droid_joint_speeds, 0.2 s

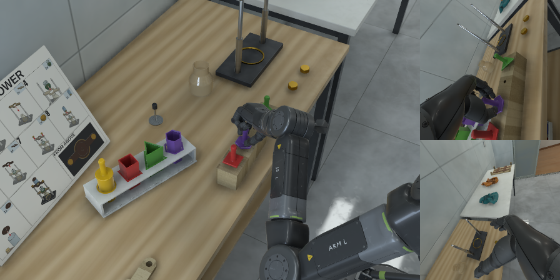R joints 11 134 29 136 -87 80 -9, 381 -304 1201, 77 16 -62, 3 -98 -22, 96, tips 15 -12 123, 21 106 124, 4 106 125, -13 107 122, -28 104 102. L joints 40 20 -53 114 13 -73 12, 483 2 848, 38 9 -92, -67 71 -21, 17, tips 15 -30 124, 23 -62 125, 6 -62 125, -10 -40 66, -21 -39 59. Torso joints 263. Base. Camera 100 854 1800, 34 -60 -72, -87 -50 1

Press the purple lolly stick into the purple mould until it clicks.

[0.00, 0.00, 0.00, 0.00, 0.00, 0.00, 0.00, 0.00, 0.000, 0.000, 0.000, 0.000, 0.000, 0.000, 0.000, 0.000, 0.000, 0.000, 0.000, 0.000, 0.000, 0.000, 0.000, 0.00, 0.00, 0.00, 0.00, 0.00, 0.00, 0.00, 0.90, 0.001, -0.016, 0.000, 0.000, 0.017, 0.000, 0.000, 0.017, 0.000, 0.000, 0.000, 0.000, 0.000, 0.000, 0.000, 0.000, 0.000, 0.000, 0.00]
